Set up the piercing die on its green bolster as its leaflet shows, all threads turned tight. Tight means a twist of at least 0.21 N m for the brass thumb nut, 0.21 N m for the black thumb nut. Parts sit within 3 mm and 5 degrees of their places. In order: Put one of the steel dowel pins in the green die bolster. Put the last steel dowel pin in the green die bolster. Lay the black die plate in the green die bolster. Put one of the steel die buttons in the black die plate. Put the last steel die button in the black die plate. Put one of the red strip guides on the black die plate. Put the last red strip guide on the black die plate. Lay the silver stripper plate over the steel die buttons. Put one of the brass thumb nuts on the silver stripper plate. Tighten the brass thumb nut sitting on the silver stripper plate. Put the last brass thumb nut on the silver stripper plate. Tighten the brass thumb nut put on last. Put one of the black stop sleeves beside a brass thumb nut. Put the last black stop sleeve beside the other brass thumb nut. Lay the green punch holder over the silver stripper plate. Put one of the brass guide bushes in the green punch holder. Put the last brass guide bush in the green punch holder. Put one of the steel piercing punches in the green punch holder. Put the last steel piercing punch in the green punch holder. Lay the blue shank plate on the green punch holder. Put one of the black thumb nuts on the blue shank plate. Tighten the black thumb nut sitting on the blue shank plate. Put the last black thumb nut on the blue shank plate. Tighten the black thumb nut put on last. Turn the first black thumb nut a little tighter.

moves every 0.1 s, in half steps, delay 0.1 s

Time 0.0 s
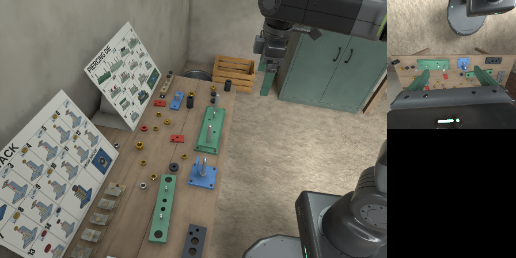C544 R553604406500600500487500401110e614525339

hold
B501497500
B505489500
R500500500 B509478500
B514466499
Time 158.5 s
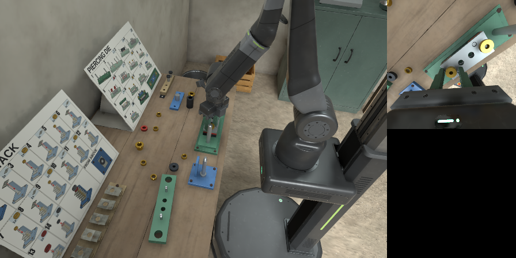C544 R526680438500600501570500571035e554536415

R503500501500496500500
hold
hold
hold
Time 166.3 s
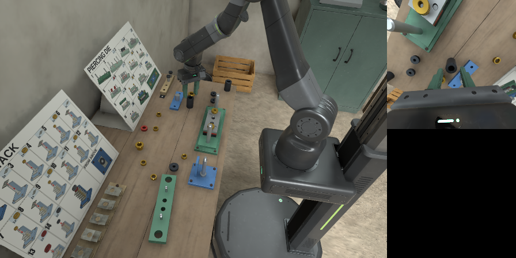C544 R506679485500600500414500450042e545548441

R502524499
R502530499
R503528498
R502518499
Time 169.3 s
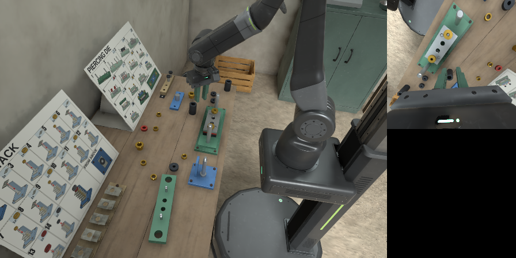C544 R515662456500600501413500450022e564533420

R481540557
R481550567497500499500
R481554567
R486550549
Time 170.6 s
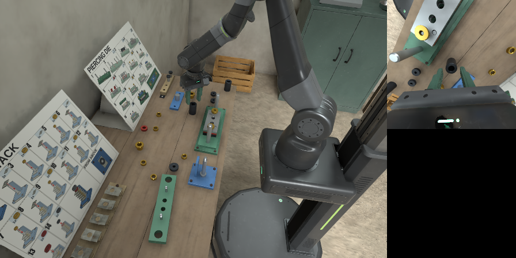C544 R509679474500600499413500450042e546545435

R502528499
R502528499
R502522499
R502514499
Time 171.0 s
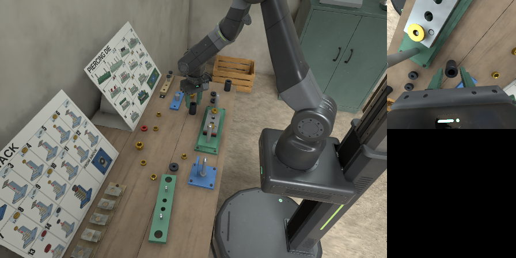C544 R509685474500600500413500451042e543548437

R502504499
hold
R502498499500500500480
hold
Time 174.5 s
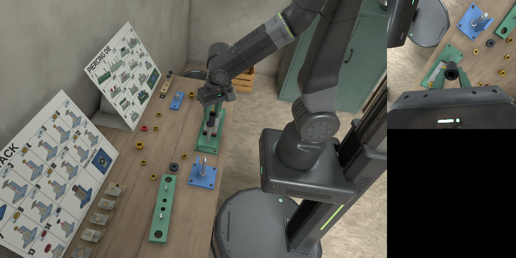C544 R524658426500600500413500451031e579528407

R500508500
R500508500
R500508500
R500504500
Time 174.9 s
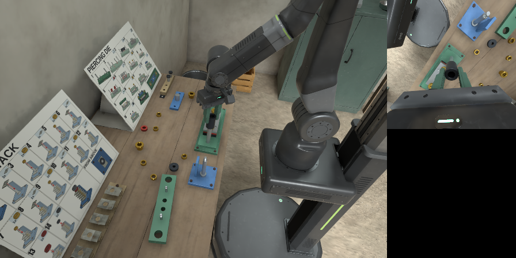C544 R524660426500600500413500451031e576528407

hold
hold
R500506500
R500516500
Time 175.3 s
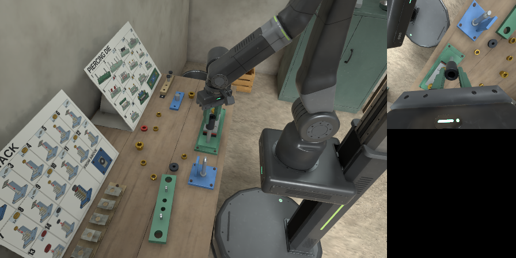C544 R524661426500600500413500451031e576528407

R500528500
R500536500498498501500
R502544499
R502550499
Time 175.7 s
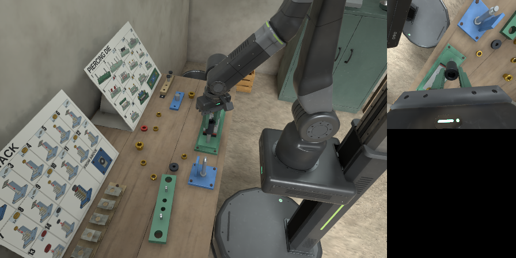C544 R524668426500600499413500450031e569530407

R500552500
R500546500
R502532499
R502520499
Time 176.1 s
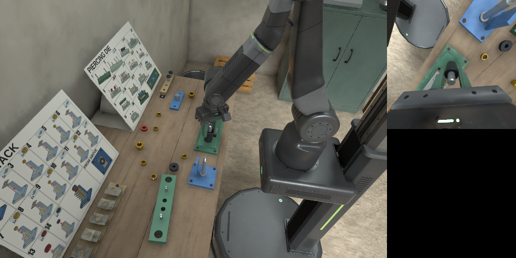C544 R524679426500600499413499450031e557535408

R500510500
R500504500500500500510
R500502500500500500508
hold
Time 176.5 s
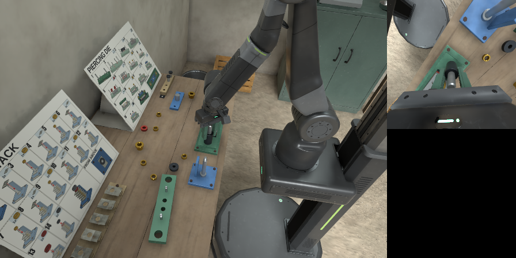C544 R524681426500600499413500450032e553537408

hold
R503496501
R503482501
R502466499
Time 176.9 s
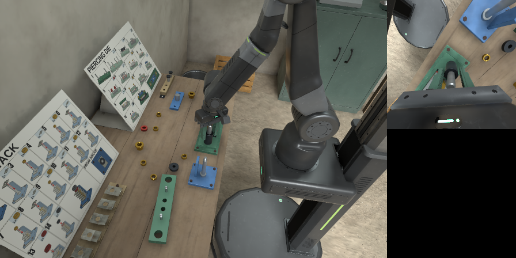C544 R524681426500600499413499450039e553537408

R503442501
R505426508500498500500
R512432535500490500500
R520452561500480500503
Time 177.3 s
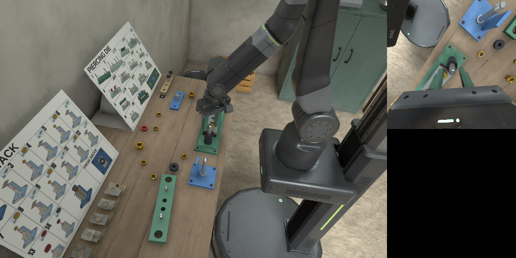C544 R524668428500600499414499449039e566531408

R525476584500474500500
R528492596500470500500
R532500603502468499500
R533502605502466499500
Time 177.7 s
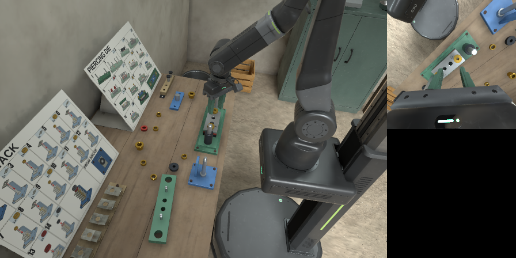C544 R530663446499600498426498433042e573529414

R532502603502466499500
R532502603503466501500
R532500603503466501500
R532502603502468499500
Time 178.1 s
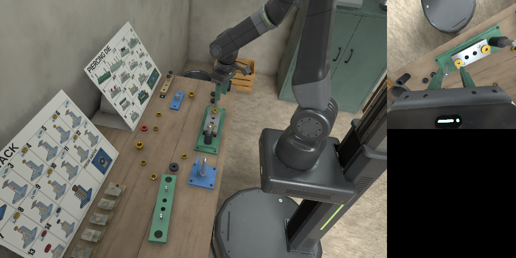C544 R537664468499600499445498416042e572531424

R532508603502468499500
R532514603502466499500
R531518601502466499500
R531522601503468501500
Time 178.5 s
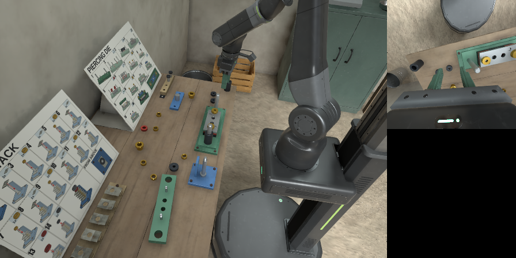C544 R543665490500600499467499405042e570534437

R531524601503468501500
R530524599502468499500
R527532587502472499500
R523538570502476499500
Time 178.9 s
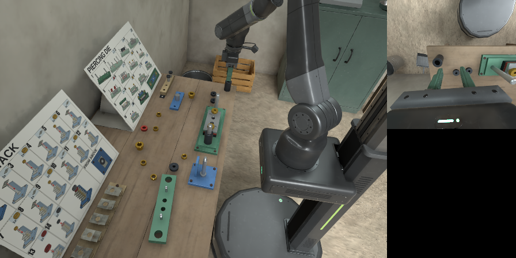C544 R549670512500600499490499400042e569541452

R513538544503486501500
R506534520503494501500
R502520503
hold
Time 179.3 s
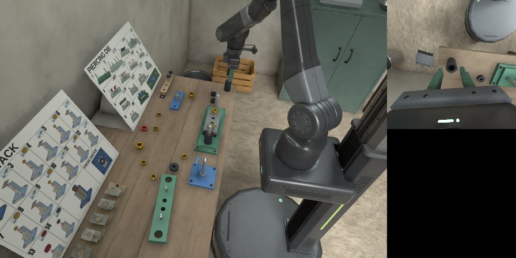C544 R552678521500600500500500400042e567548463

hold
hold
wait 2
R501506497
R501516497
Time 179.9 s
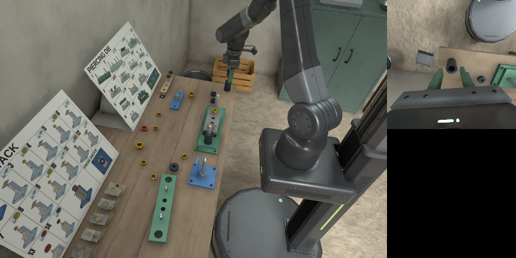C544 R552679521500600500500500400042e567548463

R501526497
R502532499
R502528499
R502520499
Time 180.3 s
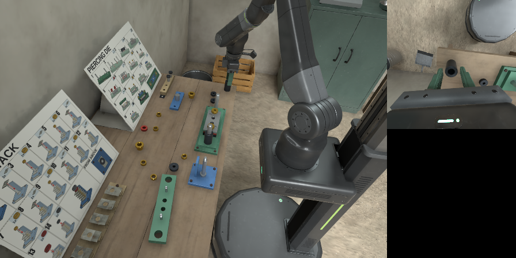C544 R552683520500600500500500400042e565551466

R501510497
hold
hold
R501498497500500500480
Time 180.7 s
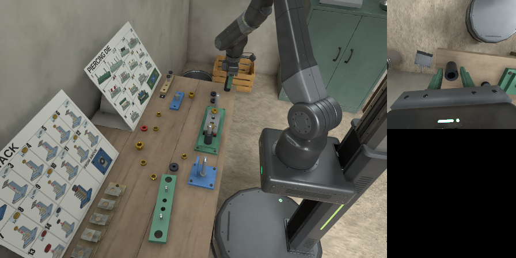C544 R552687520500600500500500400042e564553468

hold
hold
R502498499
R500496500
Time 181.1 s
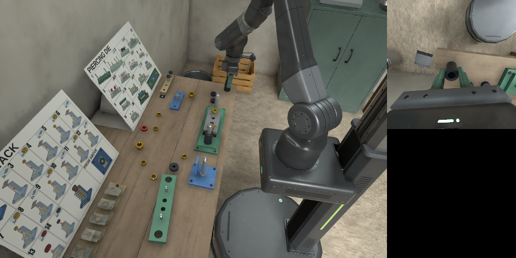C544 R552687520500600500500500400031e564553468

R500490500
R500480496502498499500
R493456478502492499500
R486434459500484500500
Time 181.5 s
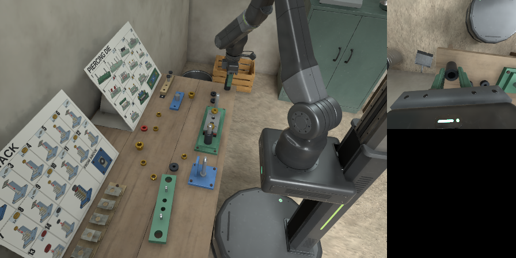C544 R552684520500600500501500400031e565552466

R479424437500478500500
R474426424500472500500
R469428418500470500500
R471428417498470501500
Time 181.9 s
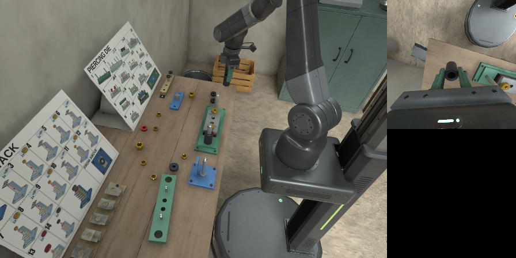C544 R547669506500600501519501402031e568541451

R471428417498470501500
R471428417498468501500
R469432418499468498500
R470446419499470498500
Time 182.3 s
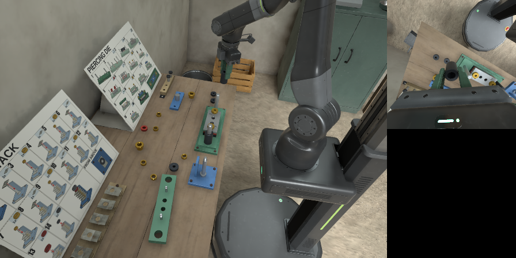C544 R540654489500600500541500409031e574532433

R471482424498472501500
R476520432498476501500
R485538457498484501500
R493536481
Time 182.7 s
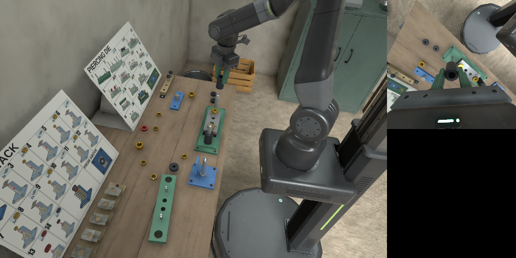C544 R535651475500600500556500417031e578529423

R500522496
hold
hold
hold
R499500498
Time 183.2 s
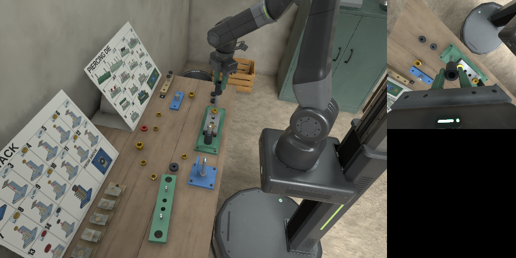C544 R534656473500600500558500419031e575530424

R499504498502500499500
R502508499
R502508499
R502508499
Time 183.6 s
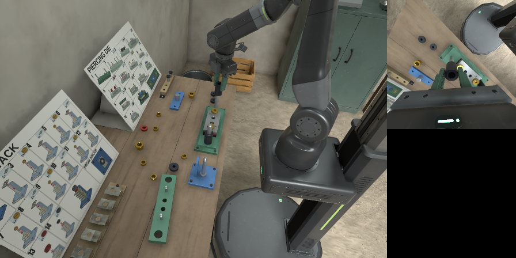C544 R534658473500600500558500419031e574530425

R502508499
R502508499
R501508497
R501508497
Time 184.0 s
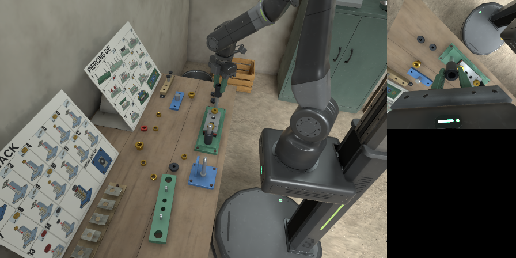C544 R534660473500600500558500419031e572531426

hold
hold
R500498500
R500508500
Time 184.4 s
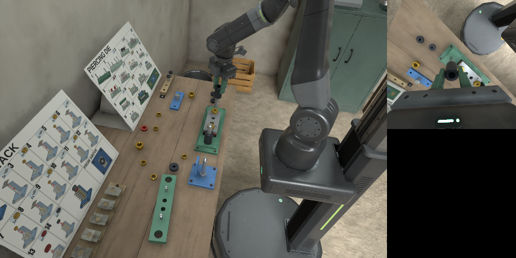C544 R534661473500600500558500419031e571531426

R501520497
R501536497
R502548499
R500558500
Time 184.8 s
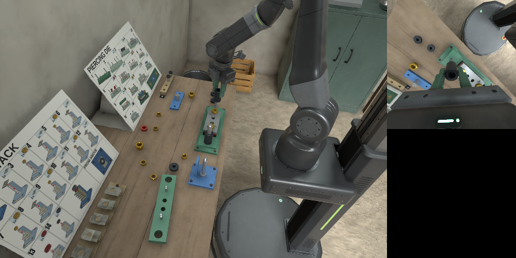C544 R534667473501600500558500419031e568533429

R501558497498500501500
R502548499
R502534499
R501518497
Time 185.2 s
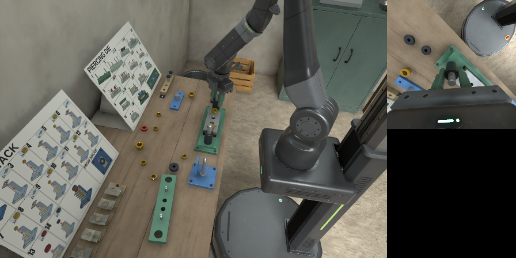C544 R534678473500600499558499419031e559539435

R501510497500500500510
R502502499500500500508
R502500499
hold
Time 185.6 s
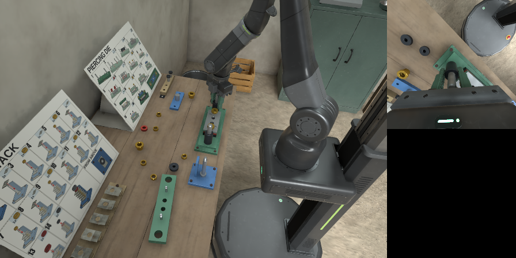C544 R534681473500600499558499419031e556540437

hold
hold
R502496499
R502482499
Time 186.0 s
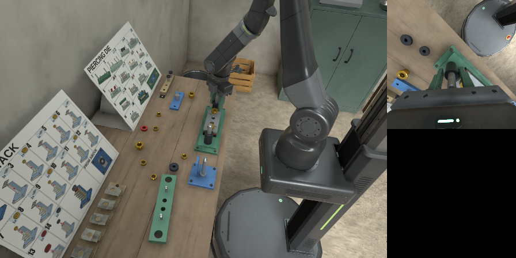C544 R534681473500600499558499419039e556540437

R501464497
R500440496500498500500
R497424488
R486434464500492500500
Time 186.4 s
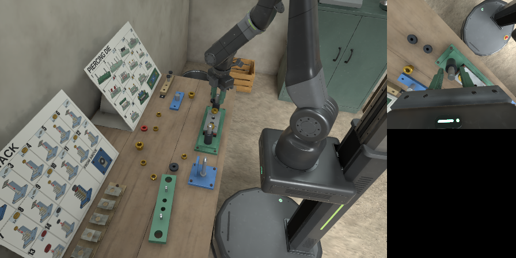C544 R534672472500600499559499419039e562536433

R475456438500486500521
R465478415500482500500
R461492404500480500500
R460498400500478500500
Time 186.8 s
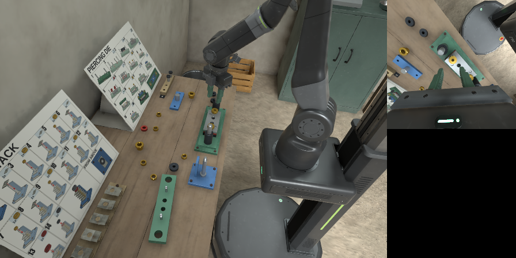C544 R528664458500600500567500426039e569531422

R460500400500478500500
R459500398498478501500
R459500398498478501500
R459502401498478501500
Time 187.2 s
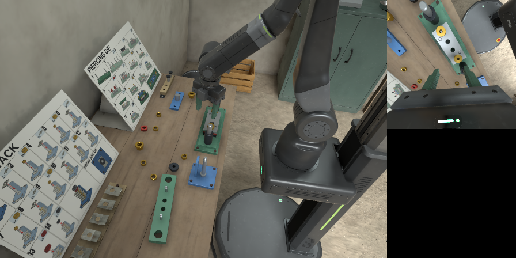C544 R520664439501600501577500436060e568531412

R459506401498478501500
R459510401498478501500
R457512399498480501500
R457512399498480501500
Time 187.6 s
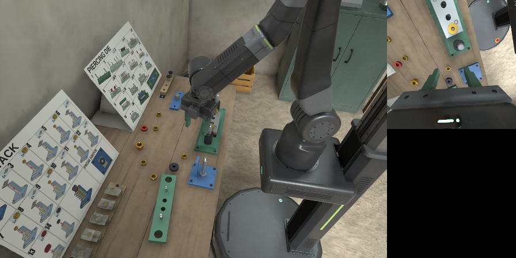C544 R510665415500600501587500452060e564532404

R460512400498478501500
R460514400498478501500
R459514401498478501500
R457516402498478501500
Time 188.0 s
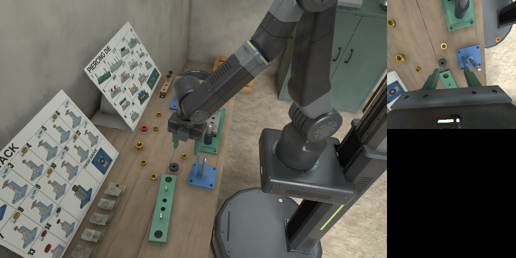C544 R501668393500600501594500466060e558535394

R459516401498478501500
R460518402497478499500
R461520404498480501500
R464528414500482500500
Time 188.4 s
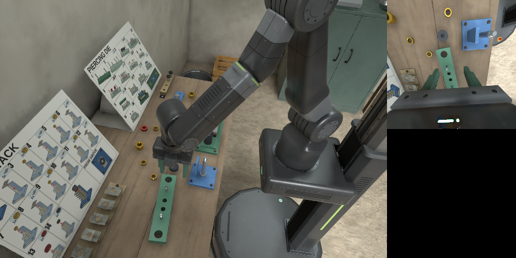C544 R492671372500600500598500482060e551540383

R471534428500484500500
R482538457498490501500
R492534484498496501500
R499520498
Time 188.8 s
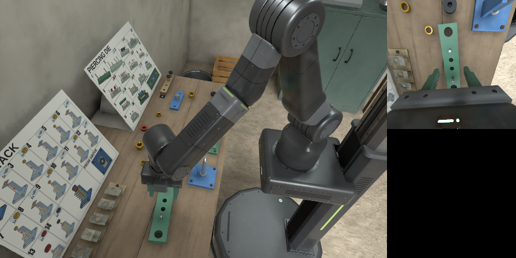C544 R487679359500600501600500491060e544548373

hold
hold
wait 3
R503498505
hold
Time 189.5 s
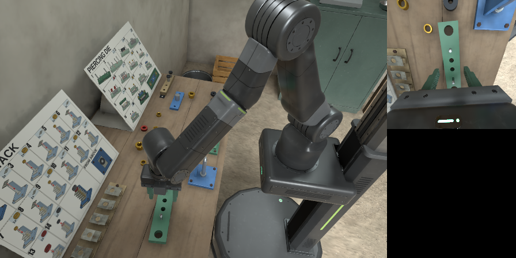C544 R486681358500600500600500491060e542549372

hold
hold
R503504501
R504514500498498501500
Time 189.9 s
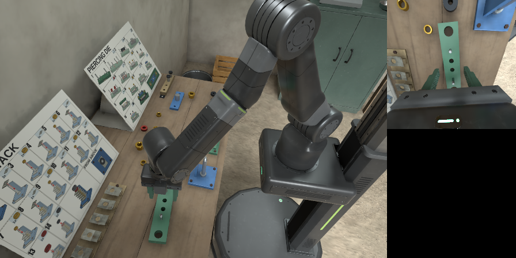C544 R487681359500600500600500491060e542549372

R504526500
R503536501
R501542502
R501540502
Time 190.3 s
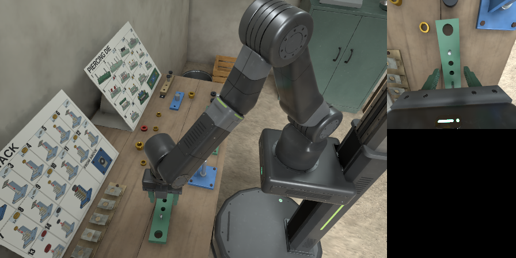C544 R487686359500600500600500492060e539552370

R503530501
R503520501
hold
hold
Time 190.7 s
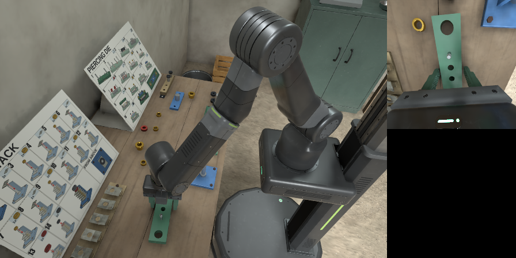C544 R487694358500600500600500492060e535556368

R501498502500500500479
hold
hold
hold
hold
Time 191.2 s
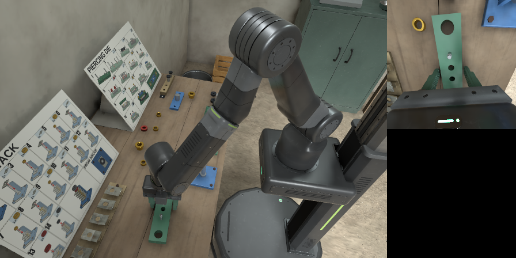C544 R487694358500600500600500492053e535556368

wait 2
R503492501
R503482505
R509456518
R517430534498502501500
